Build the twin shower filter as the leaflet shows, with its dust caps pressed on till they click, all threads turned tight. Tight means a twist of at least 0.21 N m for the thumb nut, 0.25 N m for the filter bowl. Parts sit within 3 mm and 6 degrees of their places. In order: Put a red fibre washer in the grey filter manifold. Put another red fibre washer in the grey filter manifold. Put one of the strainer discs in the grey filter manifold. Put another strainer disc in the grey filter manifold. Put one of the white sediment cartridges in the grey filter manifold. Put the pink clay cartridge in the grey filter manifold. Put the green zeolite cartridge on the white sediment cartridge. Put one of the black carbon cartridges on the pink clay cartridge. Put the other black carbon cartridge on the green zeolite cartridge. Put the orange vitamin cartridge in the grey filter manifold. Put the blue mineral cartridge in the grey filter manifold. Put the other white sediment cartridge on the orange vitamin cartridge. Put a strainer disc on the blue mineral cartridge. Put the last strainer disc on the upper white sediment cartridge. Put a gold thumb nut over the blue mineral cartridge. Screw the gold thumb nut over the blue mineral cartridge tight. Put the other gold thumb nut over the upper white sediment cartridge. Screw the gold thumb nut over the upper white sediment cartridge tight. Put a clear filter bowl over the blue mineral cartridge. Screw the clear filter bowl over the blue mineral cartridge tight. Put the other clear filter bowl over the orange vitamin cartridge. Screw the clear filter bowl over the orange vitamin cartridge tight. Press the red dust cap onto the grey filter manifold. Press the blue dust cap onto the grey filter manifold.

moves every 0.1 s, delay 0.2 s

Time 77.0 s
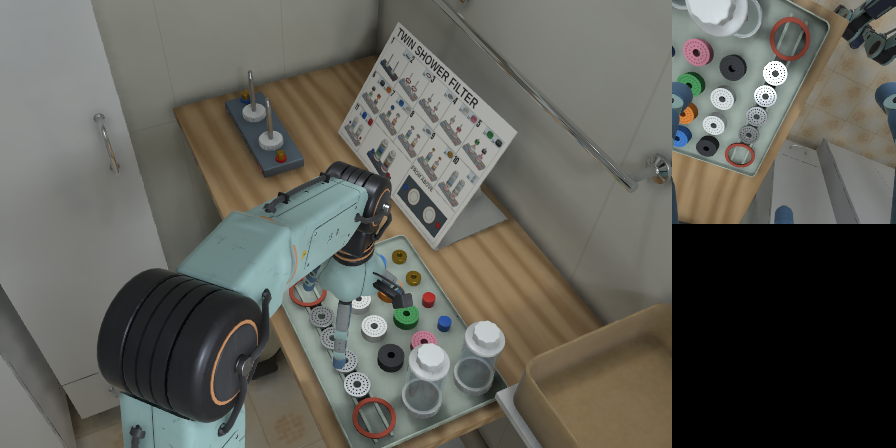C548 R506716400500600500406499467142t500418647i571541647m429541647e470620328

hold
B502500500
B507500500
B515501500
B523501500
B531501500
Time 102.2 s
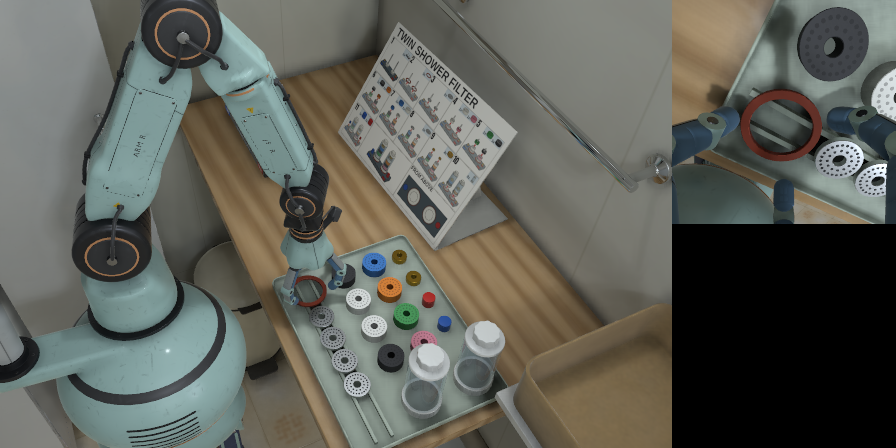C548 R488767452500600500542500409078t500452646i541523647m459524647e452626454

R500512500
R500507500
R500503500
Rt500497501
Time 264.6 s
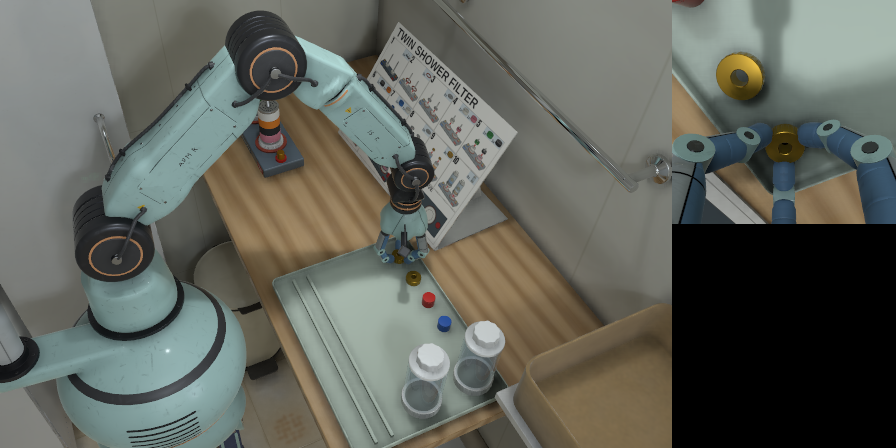C548 R533773475500600500417500555023t500481646i517511646m482510646e475646464

R499488501
R493484507500499500500
R487482515500498500500
R481478524500495500500
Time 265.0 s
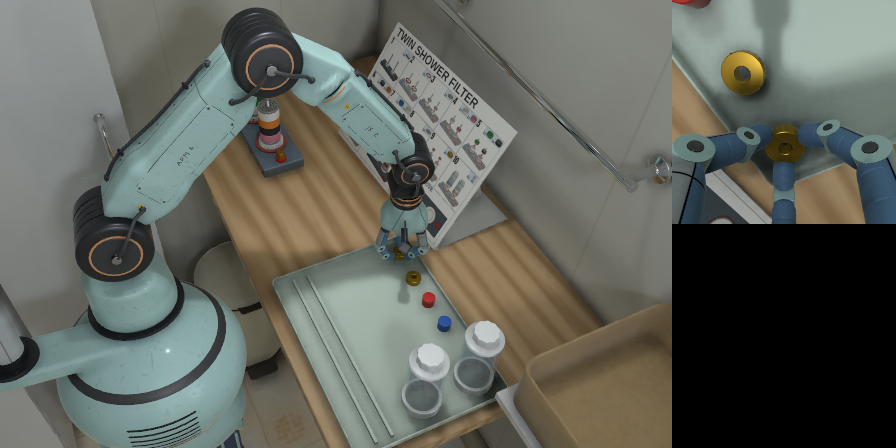C548 R533770475500600500417500555023t500481646i517511646m482510646e474645463

R475474531500491500500
R472472534500489500500
R472472535500487500500
R472472535500486501500
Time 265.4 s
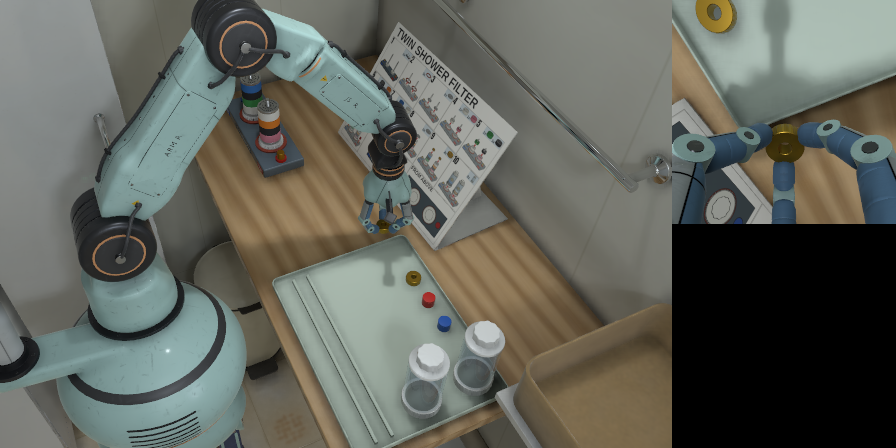C548 R524759486501600500412501547023t500481646i517511646m482510646e464638467

R472472536500485501500
R473473536500485501500
R473474536501484501500
R472476538501483501500
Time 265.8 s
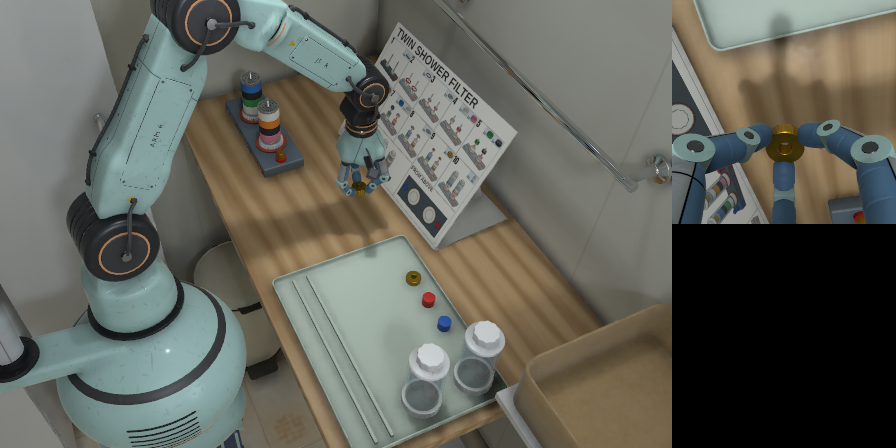C548 R510746504500600500403501524023t500481646i517511646m482510646e449631470

R471479539500483500500
R471484541500483500500
R471488542501482501500
R471490542501482501500
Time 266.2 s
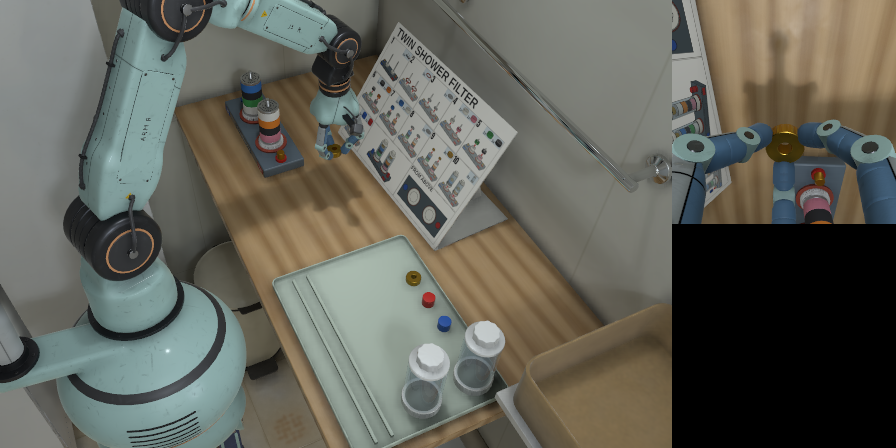C548 R497737521501600500400501498023t500481646i517511646m482510646e440628473

R470491542500483501500i481486488m521490488
R469492542500483501500
R469492543501483500500
R470493543501484500500
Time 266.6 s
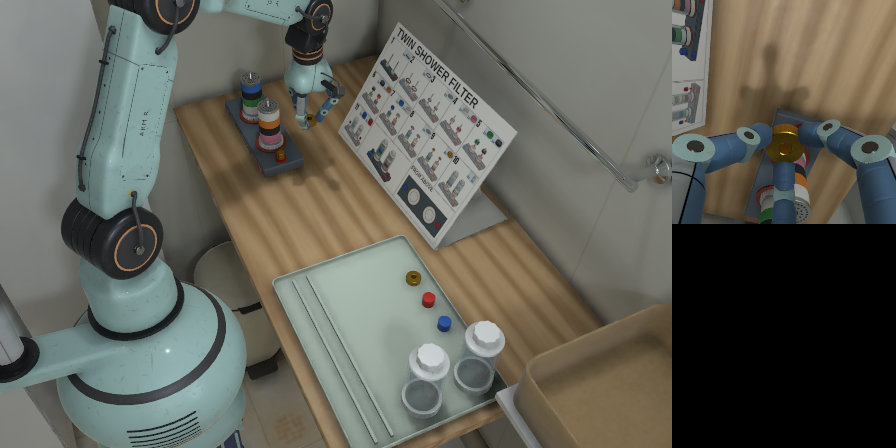C548 R484733539500600500404500472023t500481646i517510646m483511646e435630479

R470493542500484501500
R469493542500485501500
R469493541501486500500
R469492542501487500500
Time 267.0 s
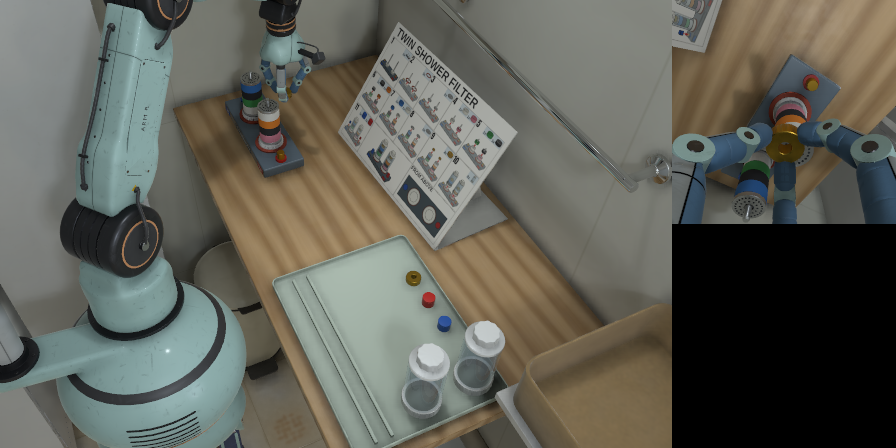C548 R472730555500600499412499452023t500481646i518510646m483511646e432633485

R470493541500488501500
R473494537500490501500
R476496531501493500500
R483497522
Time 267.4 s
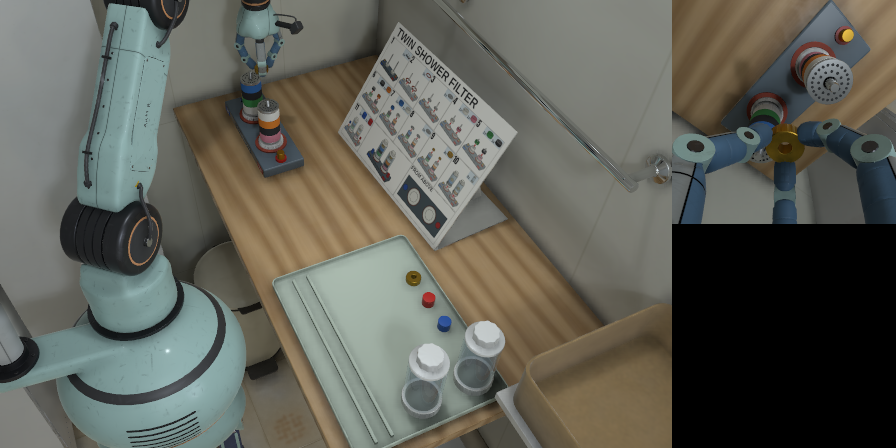C548 R458727573499600499423499436023t500481646i518510646m483511646e429639494

R489499515
R495500508
hold
Ri480488489m520488489
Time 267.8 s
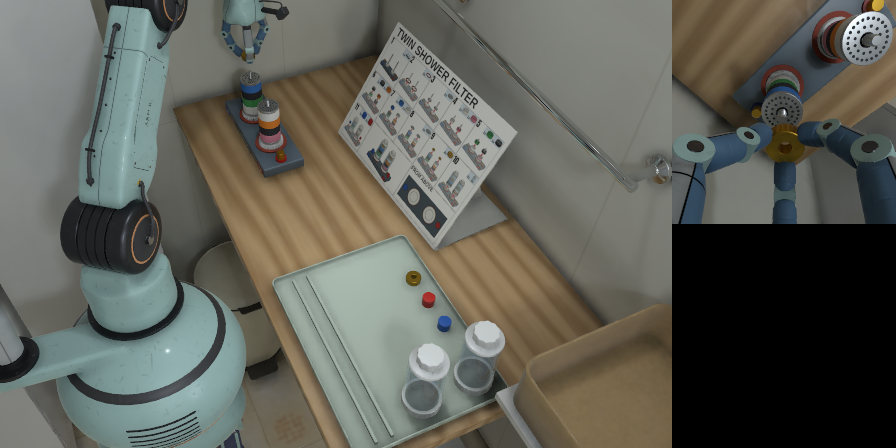C548 R451726582500600500426500433023t500481646i518510646m483511646e427644500

hold
R500501500
R501506500
R501511500
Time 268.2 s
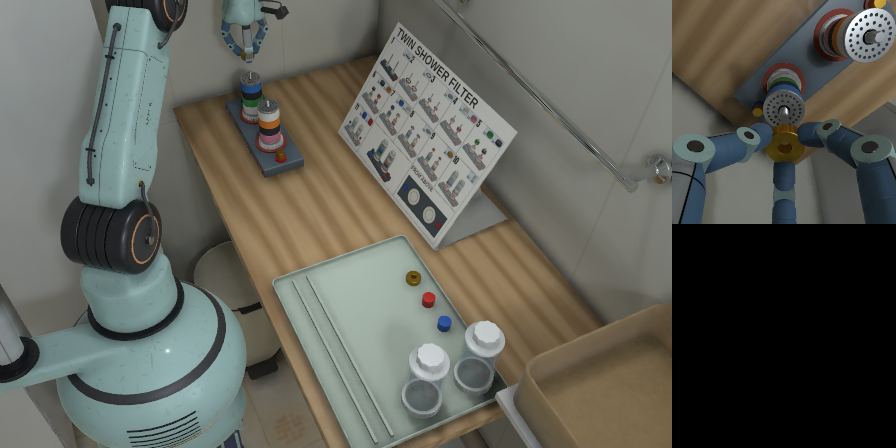C548 R451726582500600500426500433023t500481646i517510647m483510646e427644500

R501514501
R501515501
R500515500
R500512500
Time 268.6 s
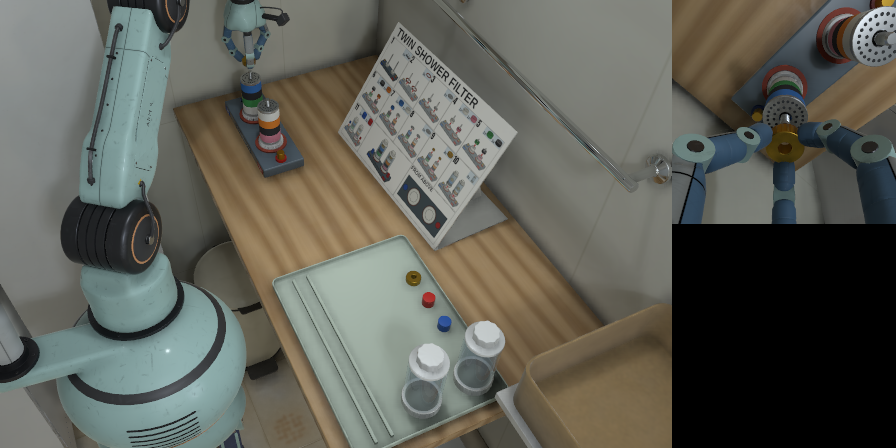C548 R451731582500600500426500433023t500481646i517510647m482510646e427646501

R500510500
R500509500
R500509500
R500508500
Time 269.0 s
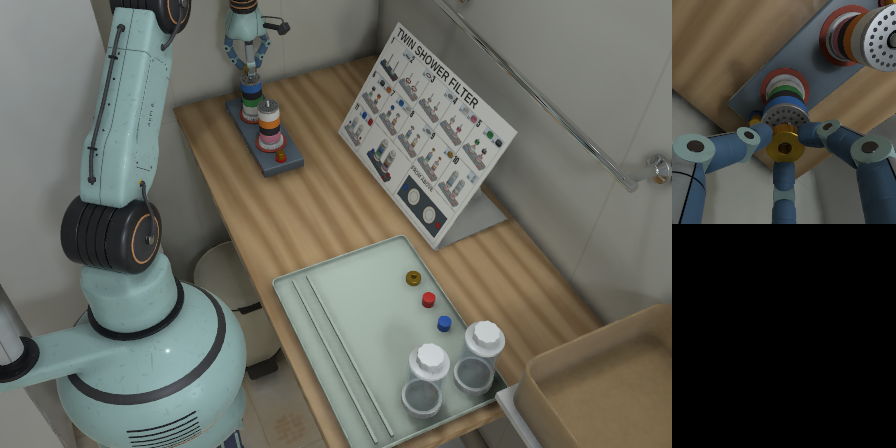C548 R452737582500600500426500433023t500481646i517511647m482510646e427647503

R500505500
R500502500500499500500
R500500500
hold
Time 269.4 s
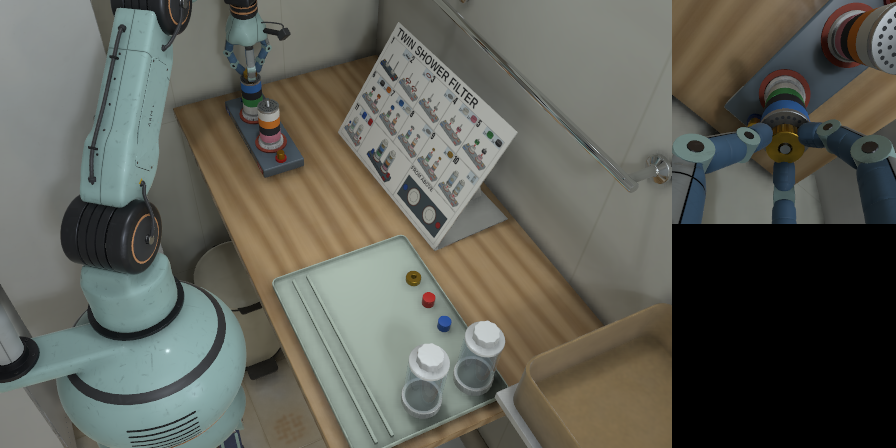C548 R451739582500600500426500433023t500481646i517511647m482510646e428648503

R500500500500504500500
R500500500500522500500i481487488m521490488
R500500500500542500500
R500500500500550500500
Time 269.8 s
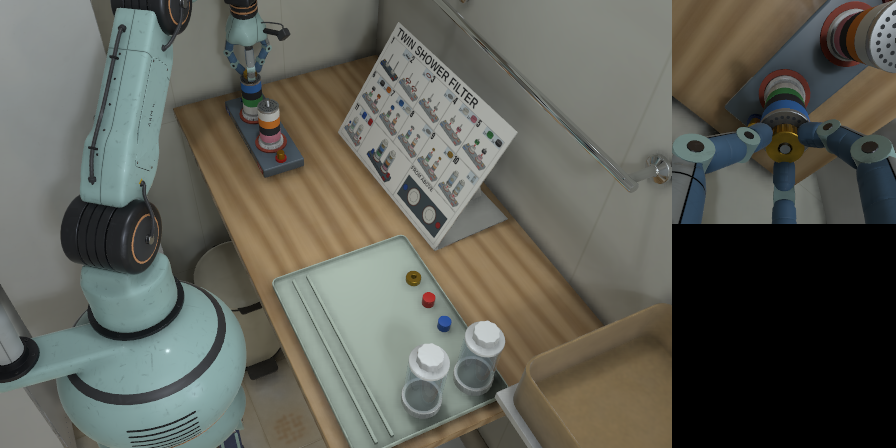C548 R451739582499600500422500437023t500481646i517510647m483510646e428648503

R500500499500552500500
R500500499500553500500
R500500499500552501500
R500500500500552501500t500515493i479488488m519488488
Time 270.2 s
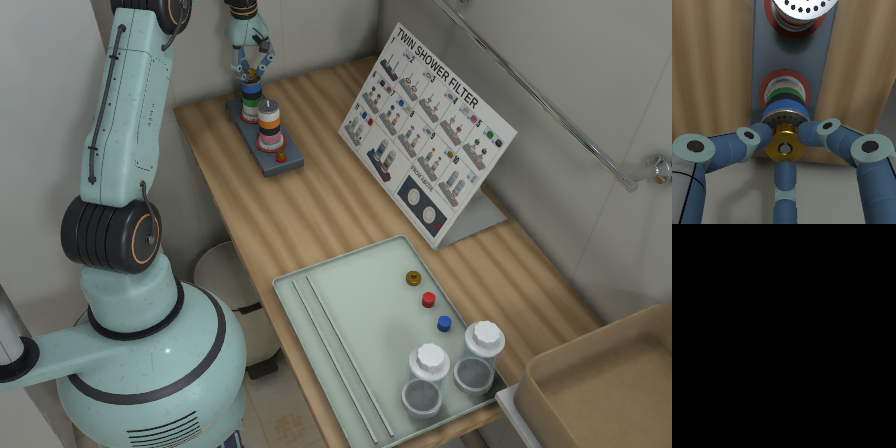C548 R452739582500600500400500507023t500481646i518510647m483511646e427648503

R500500500500553500500
R499500500499552500500
R500500500500552500500
R500500500500552500500
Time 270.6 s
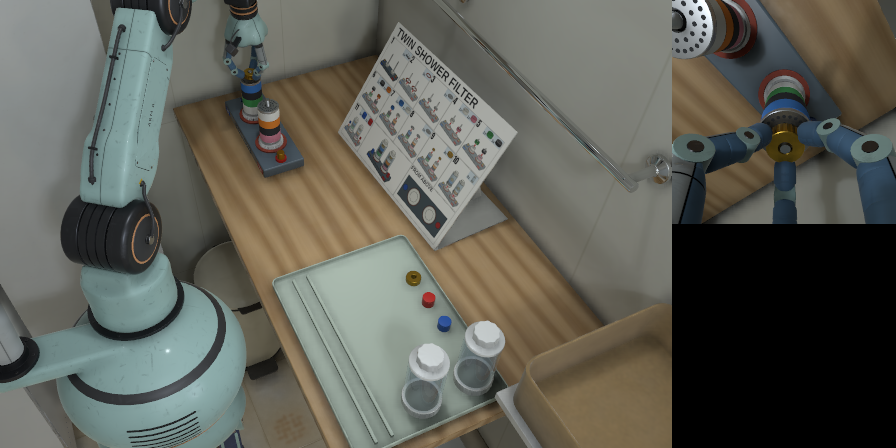C548 R451739582500600500443500582023t500481646i517510646m483511646e427648503

R500500500500552500500
R500500500500553500500
R500500500500552500500
R500500500500552500500
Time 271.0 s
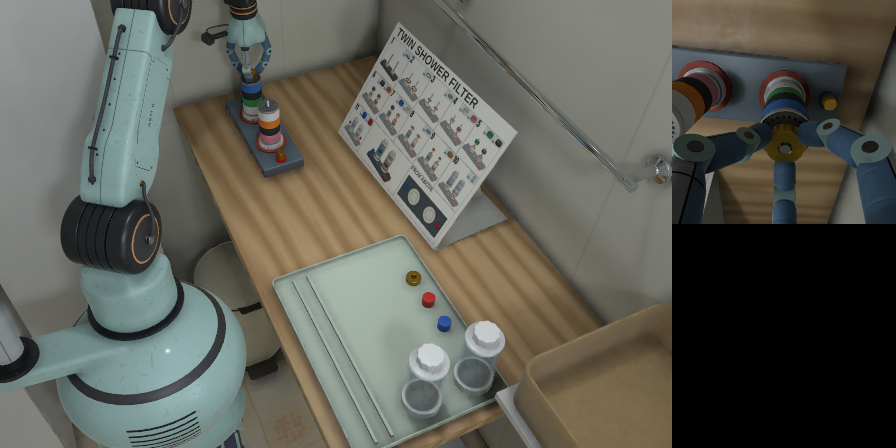C548 R451739582500600500508500600023t500481646i518510647m483511646e427648503

R500500500500552500500
R500500500500552500500
R500500501500553500500
R500500501500552500500
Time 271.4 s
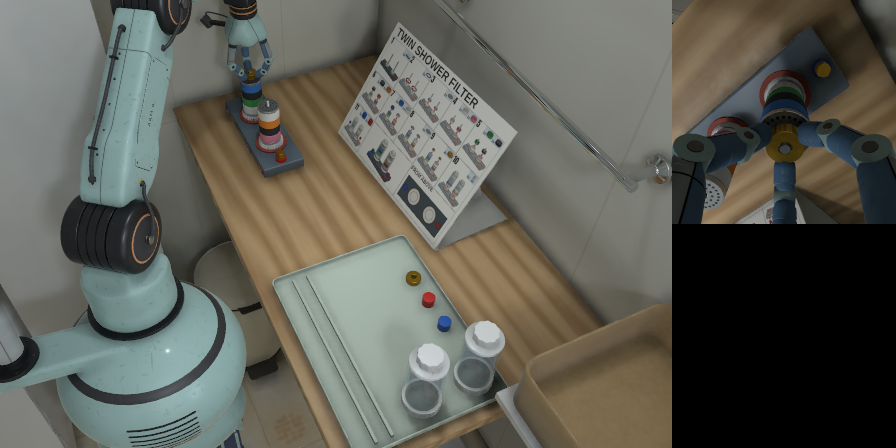C548 R451739582499600499576501565023t500481646i518510647m483511646e427648503

R500499500500552500500
R500499500500552500500
R500500501500552500500
R500499501500552500500
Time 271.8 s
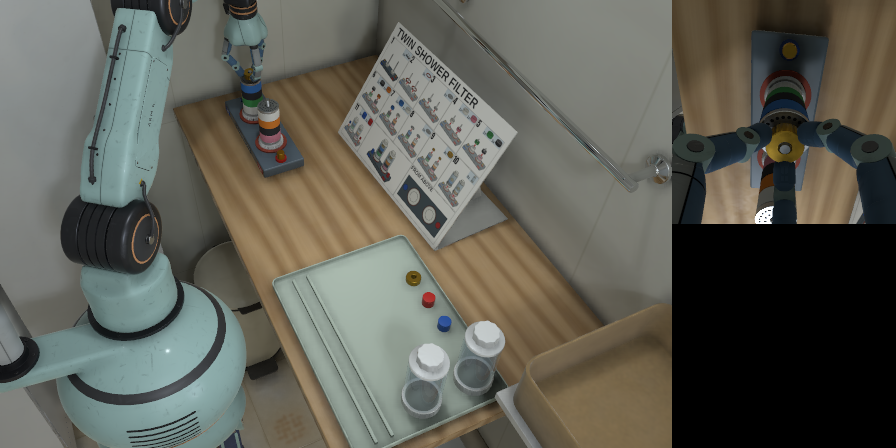C548 R451739582499600499600501491023t500481646i518510647m483510646e427648503

R501499500500552500500
R501500500500552500500
R500499500500552500500
R500499500500552500500
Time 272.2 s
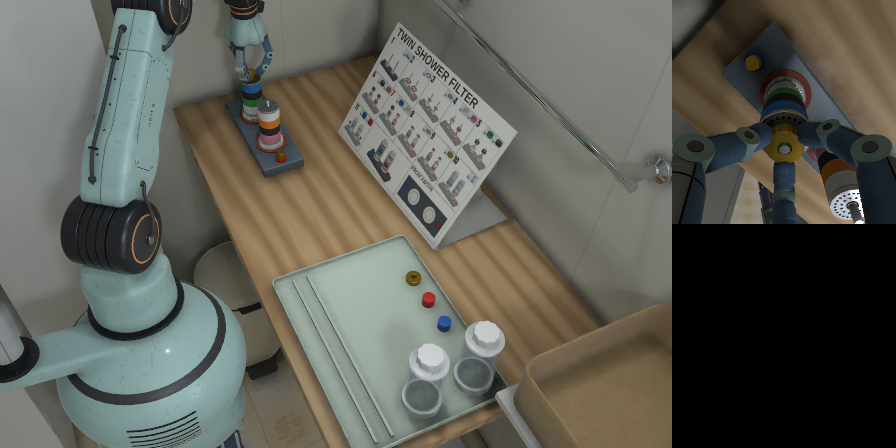C548 R451739582499600500564501423023t500481646i517510646m483510646e428648503

R501499500500549500500
R500499500500531500500
hold
hold
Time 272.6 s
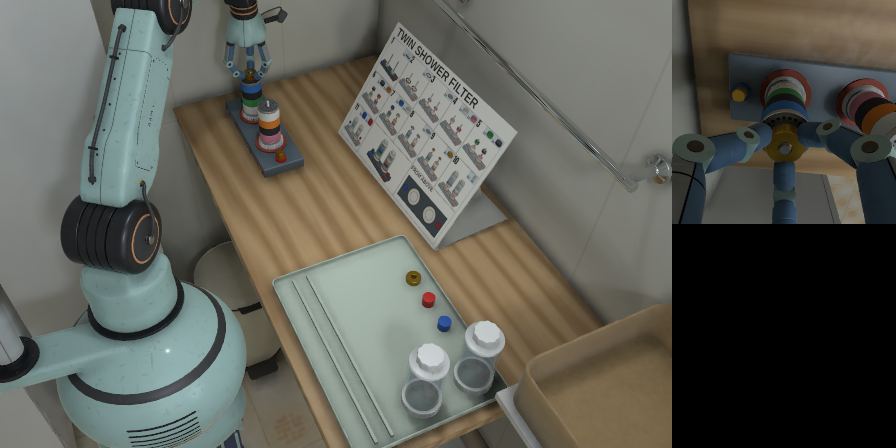C548 R451739582499600500497500400023t500481646i517510646m483510646e428648503

hold
R500499500499500500500t500508497i489494495m510494495
Rt500499500i499500500m501500500
R500500500500500500500t500498500i502501500m498501500
Rt500496500i504502500m497502500
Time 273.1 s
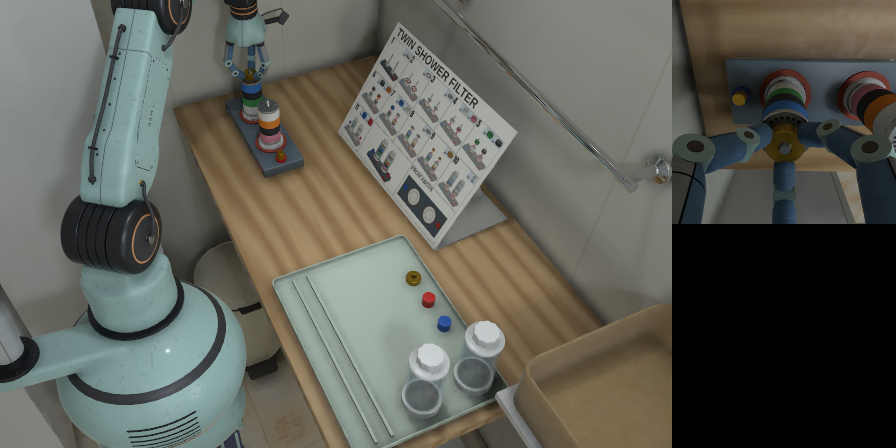C548 R451739582499600500493500400024t500481646i517510647m482510646e428648503

R500500500t500494500i505502500m496503500
Ri504502500m495503500
Rm498501500
hold
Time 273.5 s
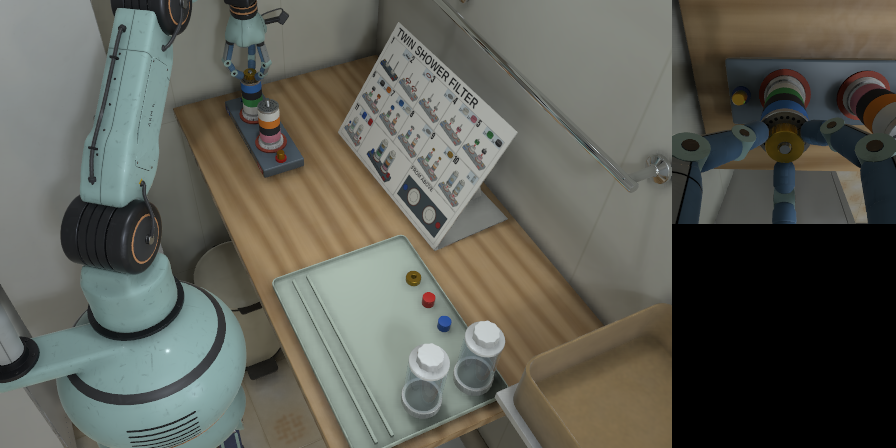C548 R451739582499600500493500400032t500477647i521512647m479512646e427648503

R500500500500488500500
R500500500500466500500
R500500500500450500500
R500500500500446500500
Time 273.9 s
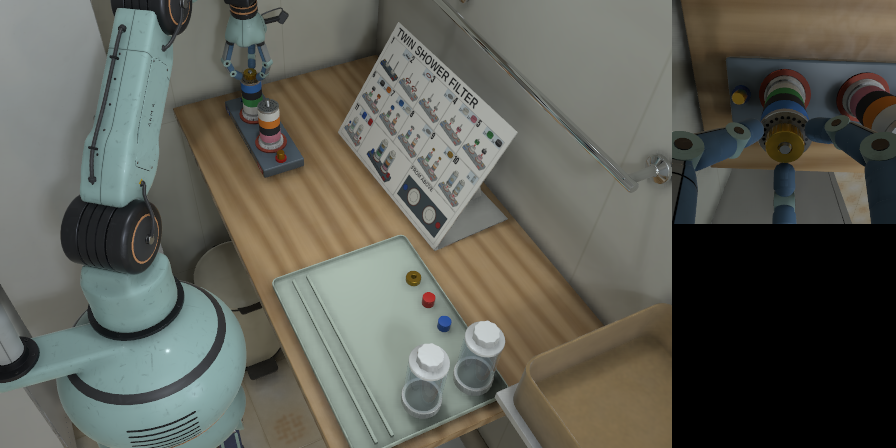C548 R451739582499600500500500400037t500473647i523514647m477514646e428648503

R500500500500445500500
R500500499500445500500
R499500499500445500500
R500500500501445500500
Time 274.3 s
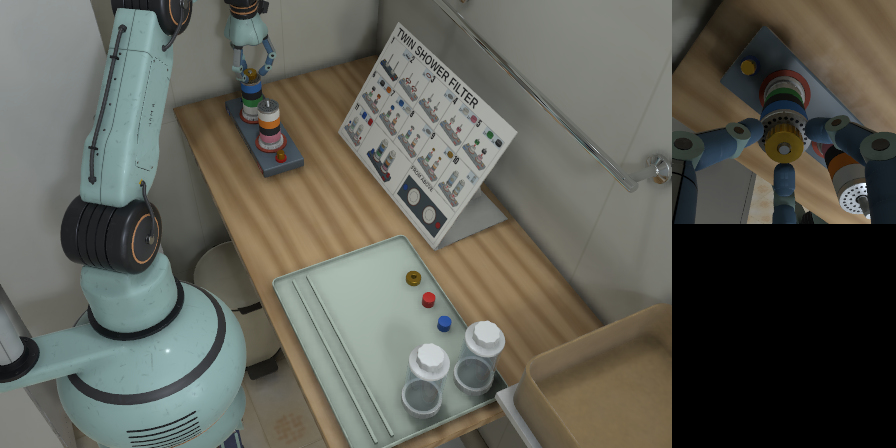C548 R451739582499600500570500429037t500473647i523514647m477514646e428648504

R500500500500444500500
R500500500500446500500
R500500500500445500500
R500500499500446500500
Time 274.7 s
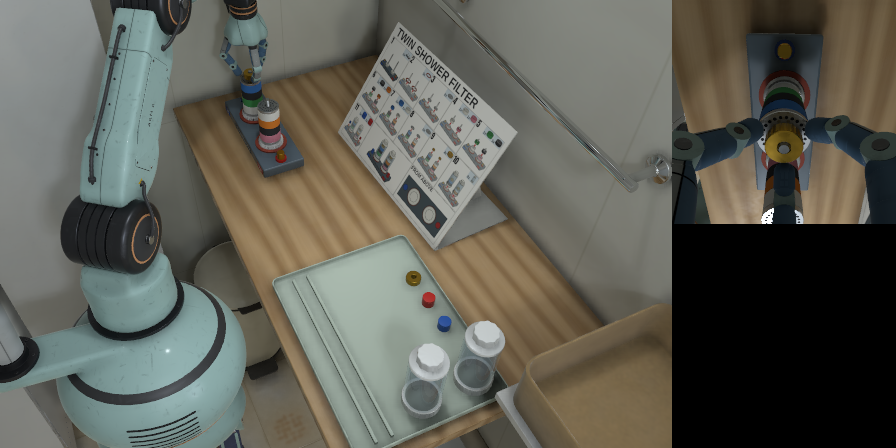C548 R451739582500600500600500503037t500473647i523514647m477514646e427648503

R500500499500445500500
R500500500500445500500
R501500500500445500500
R501500500500445500500
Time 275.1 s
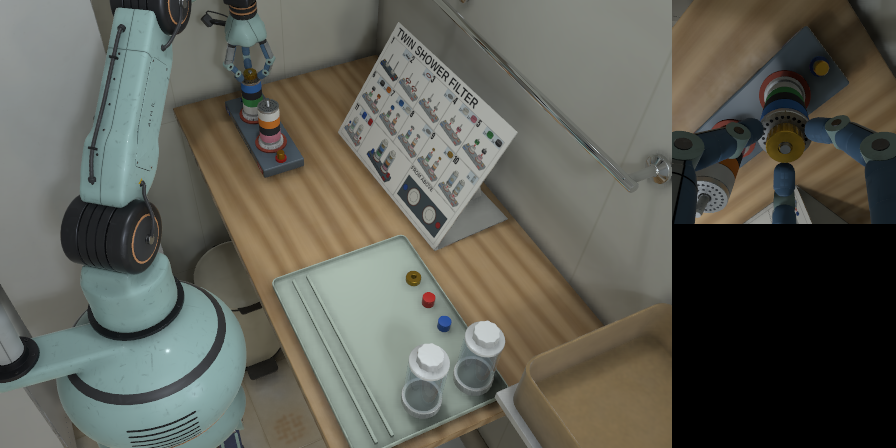C548 R451739582499600500557500582037t500473647i523514647m477514646e427648503

R500500500500444500500
R500500500500445500500
R500500500500445500500
R500500500500446500500
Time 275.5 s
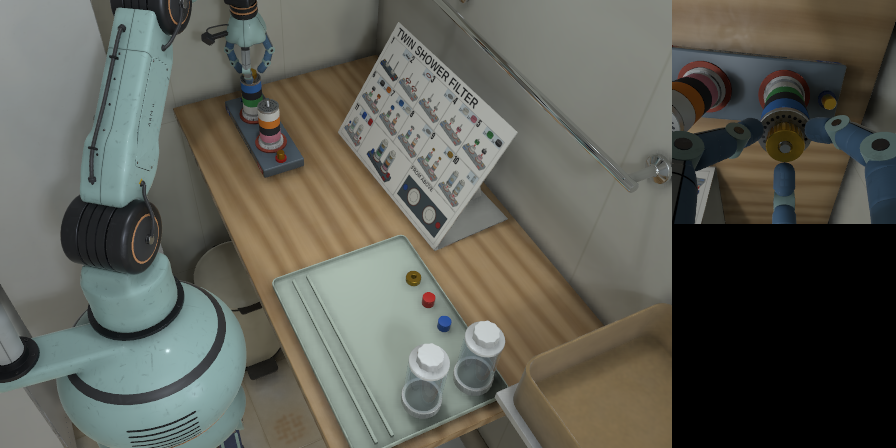C548 R451739582499600500477500597037t500473647i523514647m477514646e427648503

R500500501500445500500
R500500501500445500500
R500500500501446500500
R500500500501445500500
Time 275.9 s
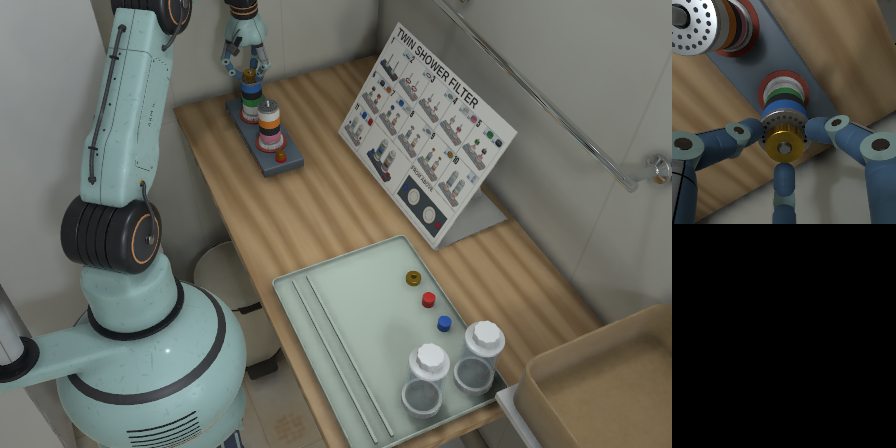C548 R451739582499600500419499558037t500473647i523514647m477514646e428648503

R500500500500445499500
R500500500500446499500
R500500500500445500500
R500500500500444500500
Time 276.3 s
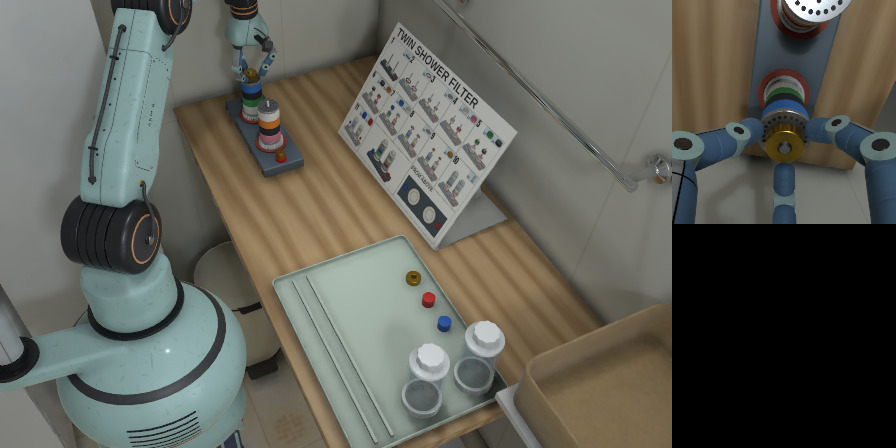C548 R451739582499600500402499480037t500473647i523514647m477514646e428648503

R500500500500457500500
R499500500500479500500
hold
R500500500
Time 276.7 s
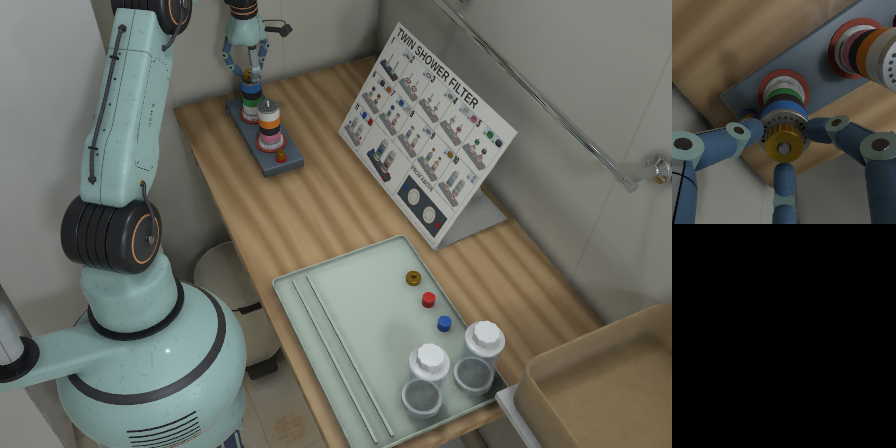C548 R451739582499600500446499416037t500473647i523514647m477514646e428648503

hold
Rt500505500i495497500m503498501
hold
Rt500505500i495497500m504497500
Rt500505500i495497500m505497500
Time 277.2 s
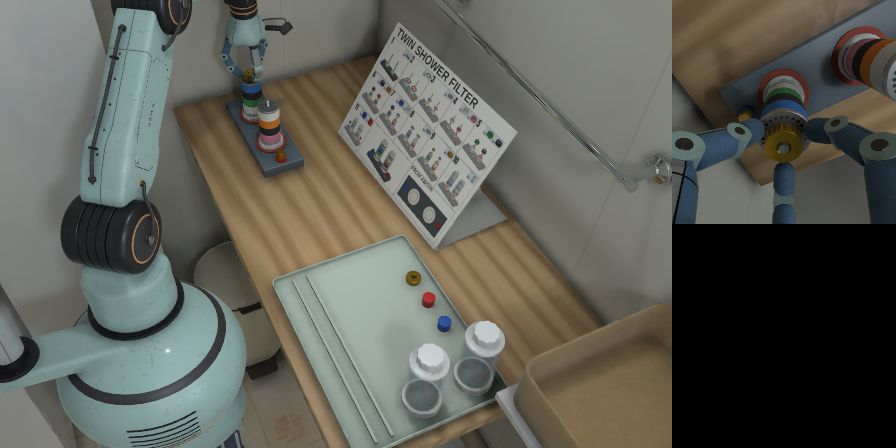C548 R451739582499600500447499415034t500475647i522513647m478513647e427648503

Rt500506500i495497500m505497500
Rt500500499i499499500m502499500
Rt500507497i491495496m508495496
Rt500513494i484490491m516491491
Rt500518491i478488486m521488487
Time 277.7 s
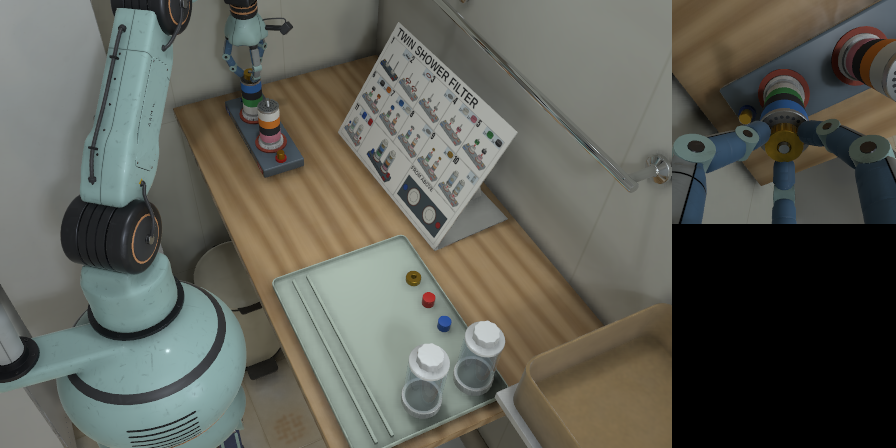C548 R451739582499600500447499416027t500479647i518511648m481511648e427648503

Rt500517492i479488487
R500499500500512500500m519488488
R500499500500534500500
R500499500500549500500
R500499500500554500500
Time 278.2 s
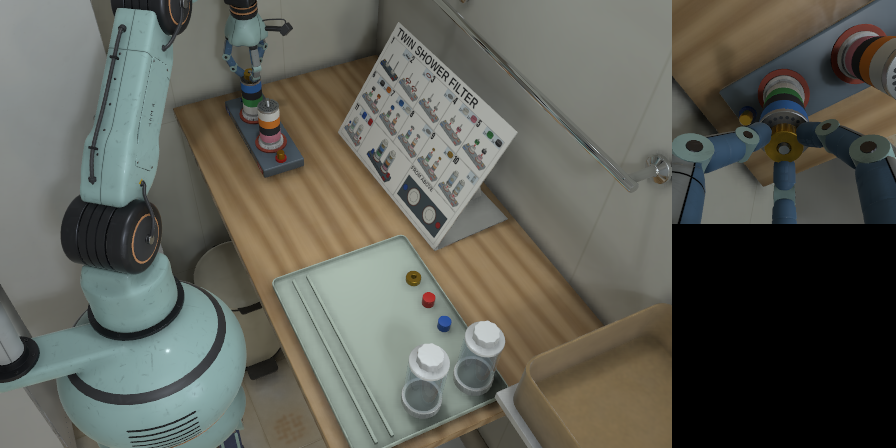C548 R451739582499600500441499420023t500480646i517510647m483510646e427648503

R500499500500555500500
R500499500500555500500
R500499500500555500500
R500499500500555500500
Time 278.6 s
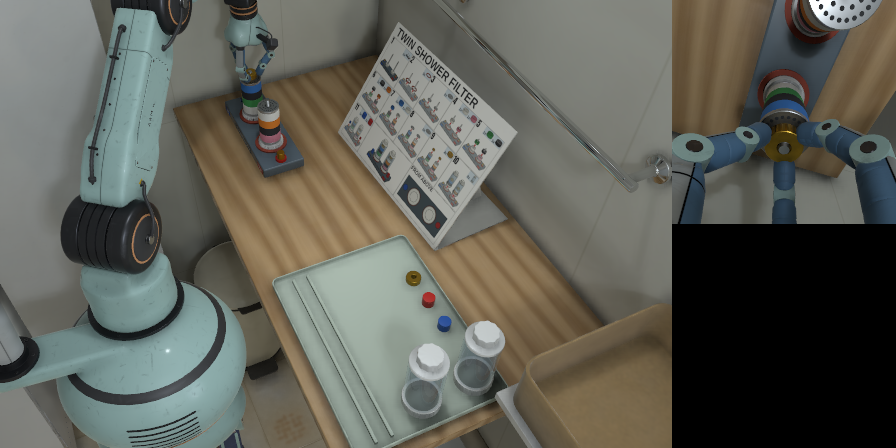C548 R451739582499600500401499485023t500480646i517510647m483510646e427648503

R500499500500554500500
R500499500500554500500
R500499500500555500500
R500499500500556500500
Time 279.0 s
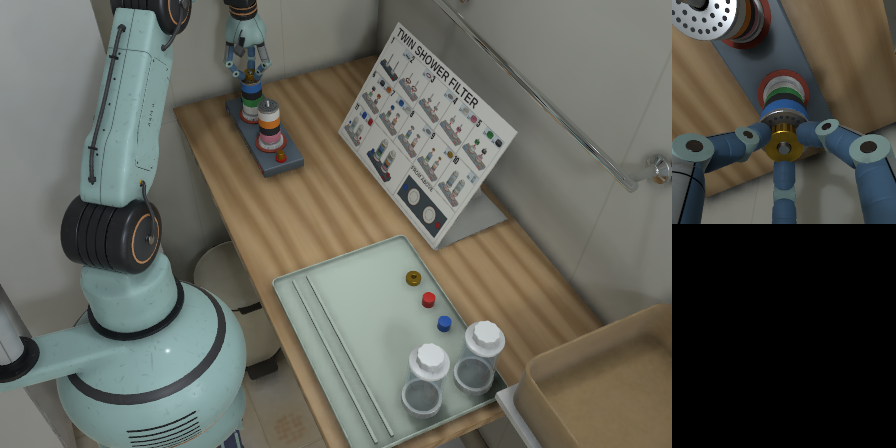C548 R451739582500600500422500562023t500480646i517510647m483510646e427648503

R500499500500555501500
R500499500500554501500
R500499500500555500500
R500499500500555500500
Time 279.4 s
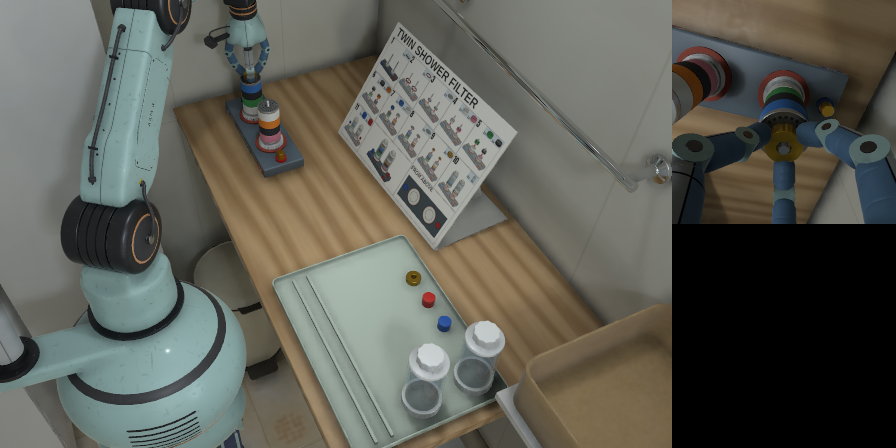C548 R451739582499600500503500600023t500480646i517510647m483510646e427648503

R500499500500555500500
R500499500500556500500
R500499500500556500500
R500499500500555500500
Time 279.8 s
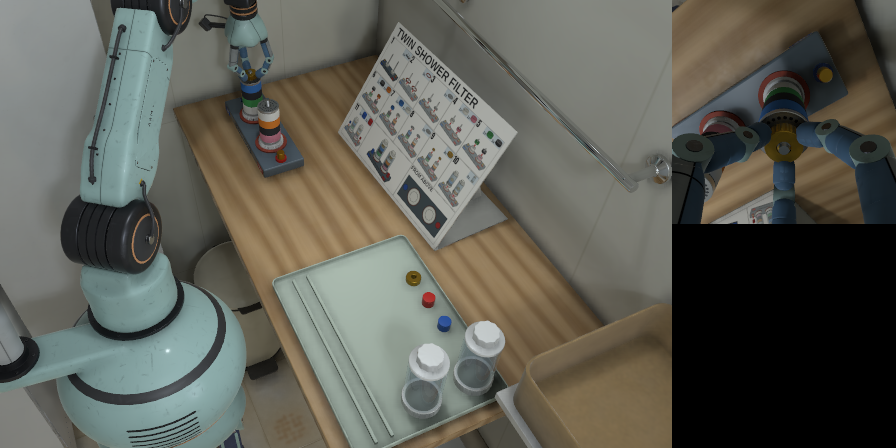C548 R451739582499600500568501573023t500480646i517510647m483510646e427648503

R500499500500554500500
R500498500500555500500
R500498500500555500500
R500499500500555500500
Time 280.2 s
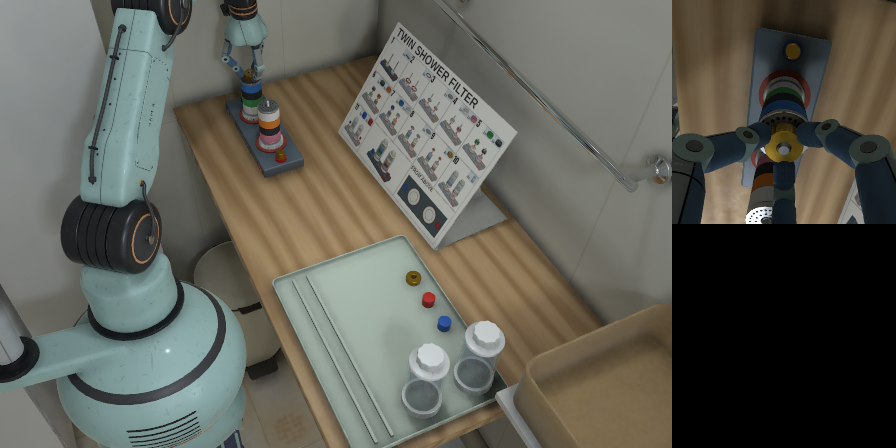C548 R451739582499600500600501499023t500480646i517510647m483510646e427648503

R500498500500555500500
R500498500500554500500
R500498500500555500500
R500498499500555500500
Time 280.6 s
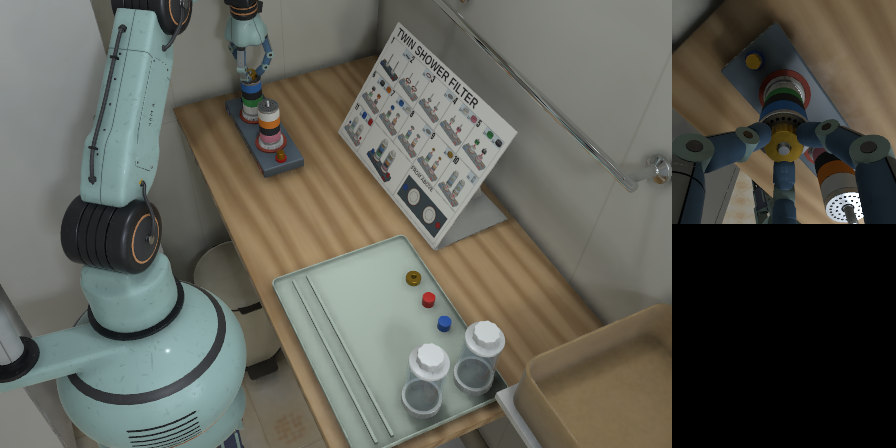C548 R451739582499600500567500426023t500480646i517510647m483510646e428648503

R500498500500543500500
R500498500500520500500
hold
hold
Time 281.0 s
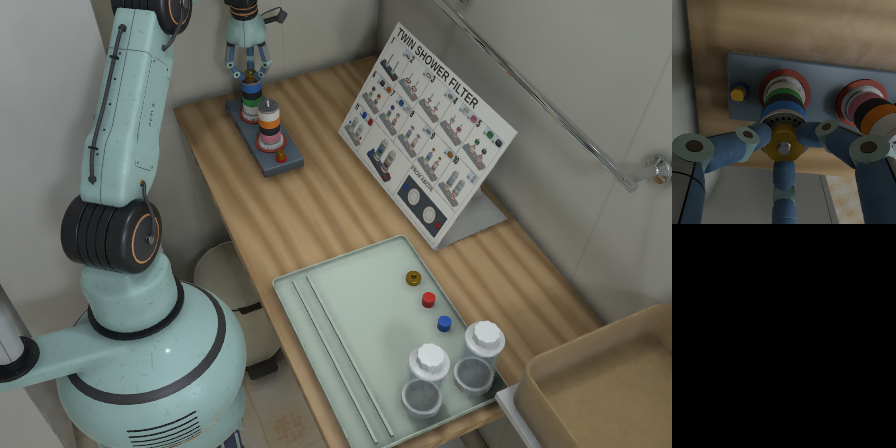C548 R451739582499600500498500400023t500480646i517510647m483510646e428648503

hold
hold
R500497500
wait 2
Rt500508497i489494495m510493495
Rt500499500i500499500m501500500
Rt500498500i502501500m498501500
R499497500t500496500i503502500m497502500
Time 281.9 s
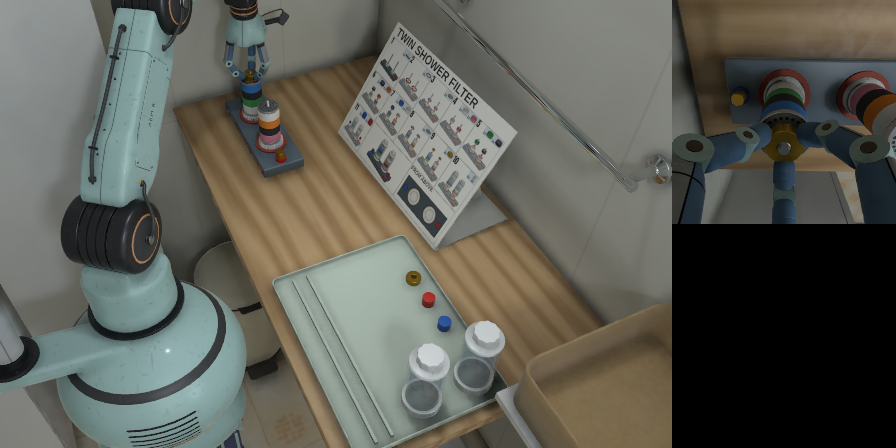C548 R451739582499600500493500400024t500480646i517510647m483510646e428648503

Rt500495499i505503499m495502499
Rt500495500i505503499
Rt500497500i503502500m497501500
hold
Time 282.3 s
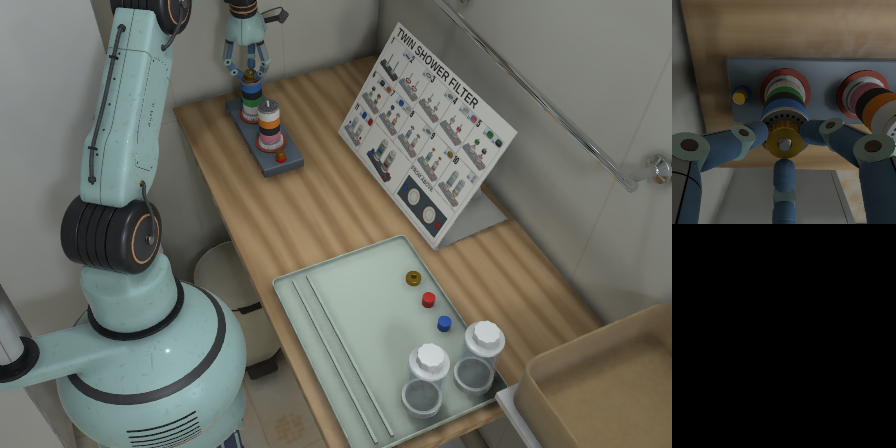C548 R451738582499600500493500400031t500476647i520512647m480512647e427647503

R500501500500488500500
R500501500500466500500i500499500
R500500500500450500500
R500500500500446500500
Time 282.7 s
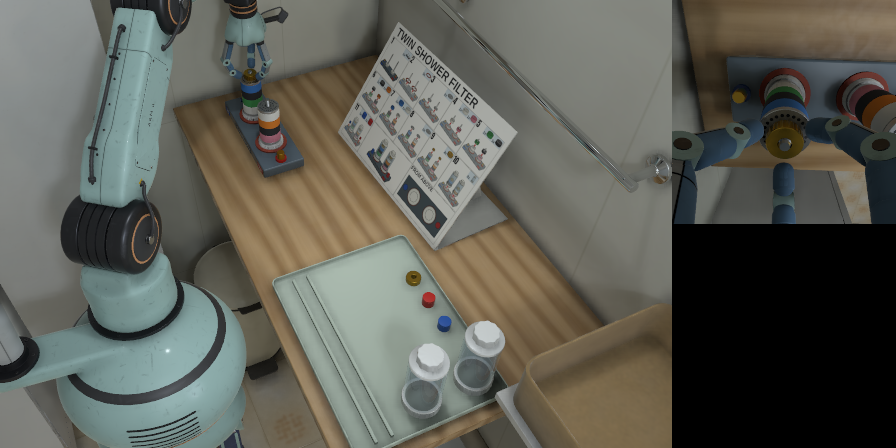C548 R451738582499600500507500400038t500474646i523514647m477513647e427648503

R500500500500446500500
R500500500500445500500
R500500500500445500500
R500500500500445500500
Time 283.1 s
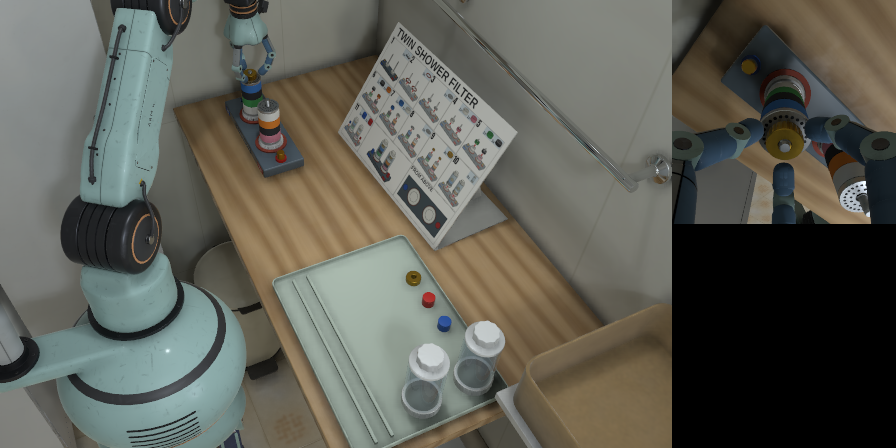C548 R451738582499600500570500429038t500473647i524513647m477513647e427648503

R500500500500445500500
R500500499500445500500
R500500499500445500500
R501500500500446500500
